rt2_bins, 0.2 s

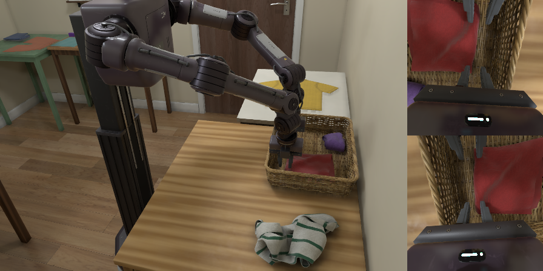R 564 5 51, 0 20 -98, 100 0 0, 24. L 563 117 52, 0 -20 -98, -100 0 0, 24. Base. Camera 621 -984 820, -29 79 -54, 95 30 -8

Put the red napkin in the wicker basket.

0 127 128 141 128 128 128 200 127 128 140 128 128 128 199 128 128 128
